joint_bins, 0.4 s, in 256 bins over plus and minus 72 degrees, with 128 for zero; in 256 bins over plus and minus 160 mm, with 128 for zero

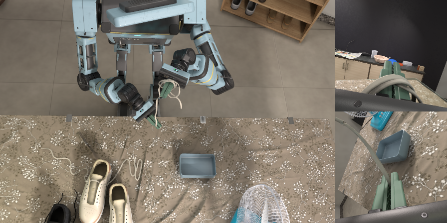R joints 60 4 -41 110 -157 63 44, 542 89 148, 59 69 -42, 41 -71 -58, 3. L joints 98 25 -34 123 -160 67 41, 576 91 521, 89 -42 16, -43 -90 0, 2. Torso joints 374. Camera 1219 -3 1694, -44 8 -90, 2 100 8

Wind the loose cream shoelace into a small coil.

137 131 124 129 130 131 119 0 127 130 128 130 128 128 129 14 128
